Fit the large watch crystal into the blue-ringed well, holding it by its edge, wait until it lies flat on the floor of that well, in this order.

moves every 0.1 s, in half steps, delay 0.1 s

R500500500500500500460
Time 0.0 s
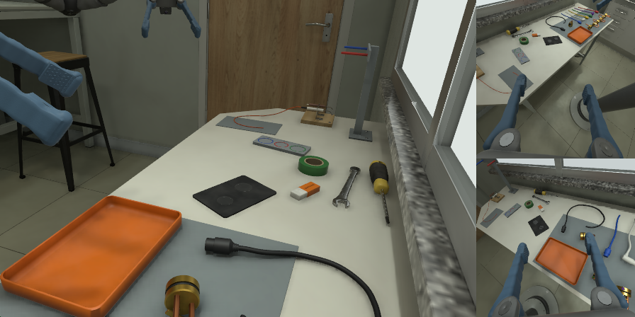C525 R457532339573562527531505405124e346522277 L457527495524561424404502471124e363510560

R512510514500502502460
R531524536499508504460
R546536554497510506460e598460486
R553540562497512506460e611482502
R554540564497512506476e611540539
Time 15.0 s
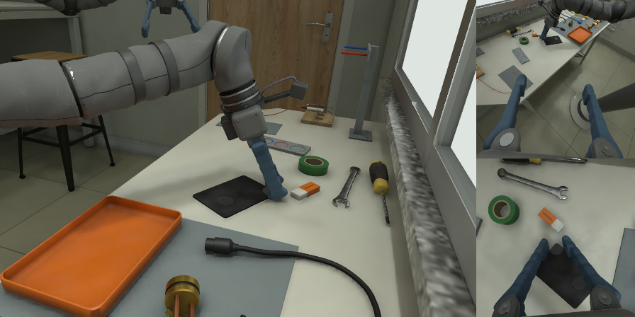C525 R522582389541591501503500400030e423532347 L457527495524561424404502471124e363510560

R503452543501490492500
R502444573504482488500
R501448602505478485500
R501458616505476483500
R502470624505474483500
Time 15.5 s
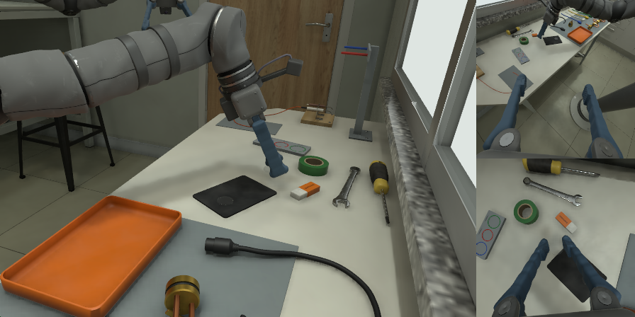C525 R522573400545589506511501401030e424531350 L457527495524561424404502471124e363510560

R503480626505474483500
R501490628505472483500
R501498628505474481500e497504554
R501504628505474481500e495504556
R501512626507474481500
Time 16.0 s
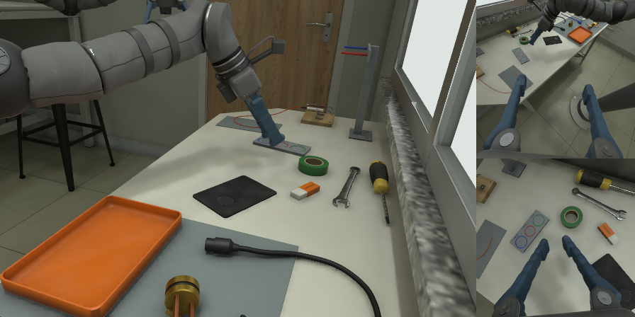C525 R522569426554582518530502405030e425530360 L457527495524561424404502471124e363510560

R502526624507472481500
R502538612505474483500
R500542583504482487500
R500538549
R499526518503496496500
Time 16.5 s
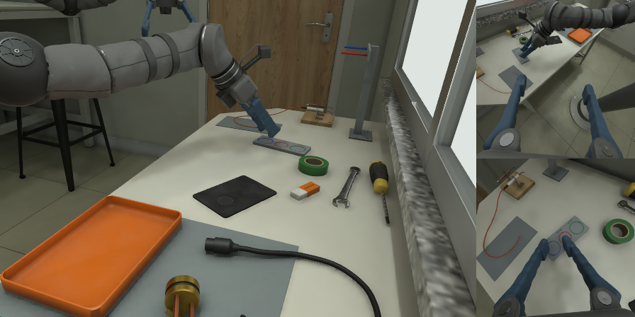C525 R523575451559575531547500412030e424530372 L457527495524561424404502471124e363510560

hold
R500504500
hold
hold
R500500498
R501502496
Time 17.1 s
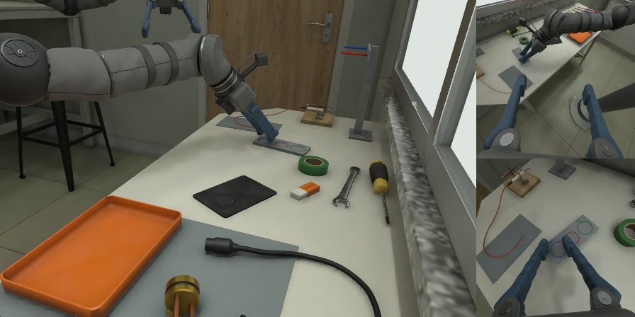C525 R523578453559573533548500412030e423530374 L457527495524561424404502471124e363510560

R501504494
R499504492
R499504494
R499504496
R498504498
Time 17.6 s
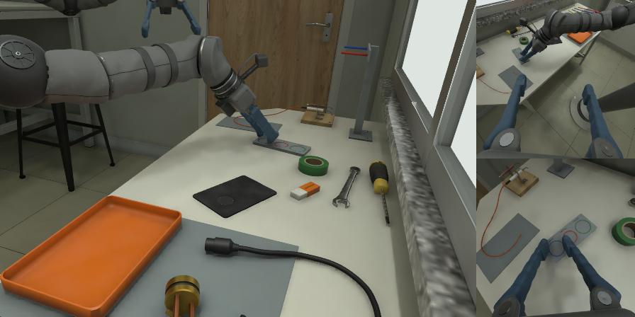C525 R523579452560573533548500412030e423531373 L457527495524561424404502471124e363510560

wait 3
R500500502
R500498502
hold
R500500500
hold
hold
R500502500
R500502500
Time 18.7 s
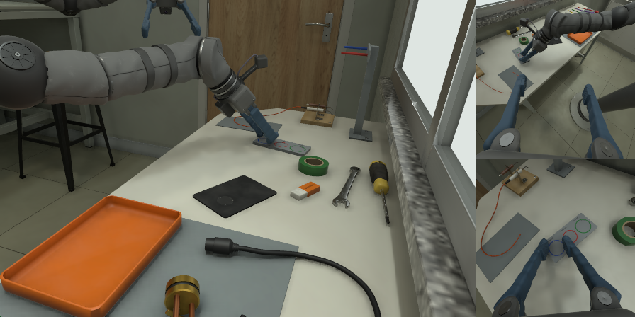C525 R522579452560573533548500412030e423531373 L457527495524561424404502471124e363510560

hold
hold
R500500500500500500504
hold
hold
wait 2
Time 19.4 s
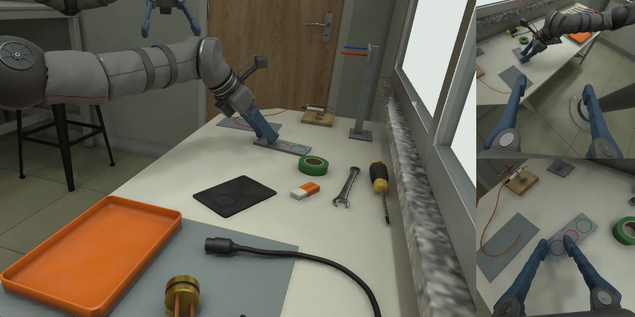C525 R522579452560573533548500412034e423531373 L457527495524561424404502471124e363510560

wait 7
R498488500497500504540
R494472499495500507540
R482442501494500511540
R463420502492500513540
R440414504492500513500
R424418504492500513500
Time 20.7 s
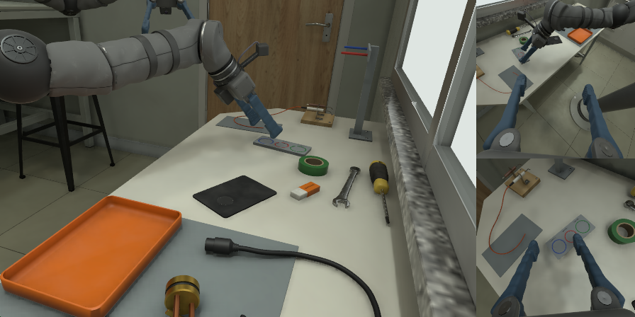C525 R520572452556577531548500412079e425529373 L457527495524561424404502471124e363510560

R422428503491500515500
R433440503494500513500
R455460503494500511500
Re498500512
hold
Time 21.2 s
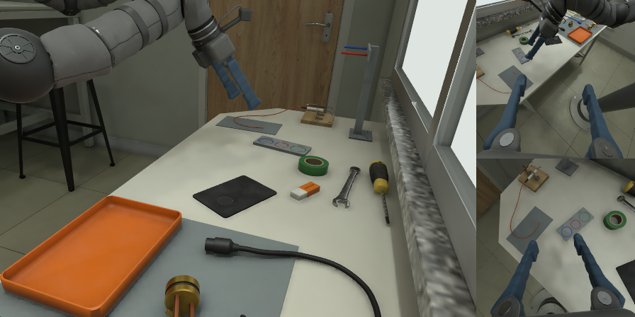C525 R506557453549583527548500412079e425529372 L457527495524561424404502471124e363510560

hold
R500500500500500500500
hold
hold
hold
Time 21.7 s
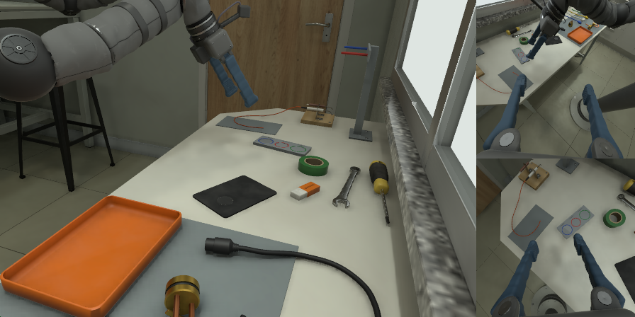C525 R505556453548584526548500412079e425529373 L457527495524561424404502471124e363510560

hold
hold
hold
hold
hold
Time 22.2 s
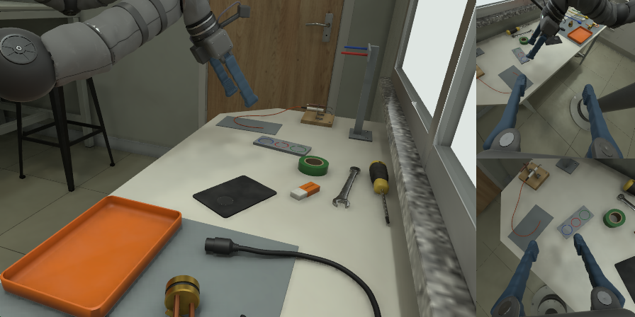C525 R505556453548584526548500412079e425529373 L457527495524561424404502471124e363510560

hold
hold
hold
hold
hold
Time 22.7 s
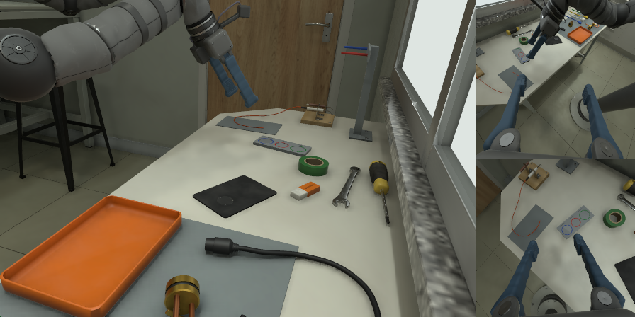C525 R505556453548584526548500412079e425529373 L457527495524561424404502471124e363510560

done
